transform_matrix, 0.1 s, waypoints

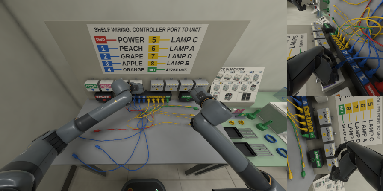R 508 -325 228, 47 -56 -68, 88 37 30, 16, tips 17 24 108, 26 68 109, 6 44 75, -13 40 67. L 655 37 164, 75 16 -64, -13 99 10, 1, tips 16 -32 108, 25 -54 108, 6 -45 63, -14 -43 56. Base. Camera 130 -2 622, 72 -2 -70, -3 -100 0
right matrix: -0.086 0.877 0.472 0.508 0.739 0.374 -0.560 -0.325 -0.668 0.301 -0.681 0.228; gripper: 0.016; thumb: 0.017 0.024 0.108; index: 0.026 0.068 0.109; middle: 0.006 0.044 0.075; ring: -0.013 0.040 0.067
left matrix: -0.649 -0.132 0.749 0.655 -0.012 0.986 0.164 0.037 -0.761 0.097 -0.642 0.164; gripper: 0.001; thumb: 0.016 -0.032 0.108; index: 0.025 -0.054 0.108; middle: 0.006 -0.045 0.063; ring: -0.014 -0.043 0.056
base: 0.000 0.000 0.000

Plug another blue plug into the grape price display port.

right matrix: -0.005 0.568 0.823 0.597 0.556 0.685 -0.470 -0.206 -0.831 0.456 -0.320 0.260; index: 0.026 0.069 0.110; middle: 0.006 0.044 0.074; ring: -0.013 0.041 0.066
left matrix: -0.650 -0.134 0.748 0.658 -0.015 0.986 0.165 0.037 -0.759 0.096 -0.643 0.164; thumb: 0.021 -0.054 0.095; index: 0.024 -0.039 0.097; middle: 0.006 -0.045 0.062; ring: -0.013 -0.043 0.056
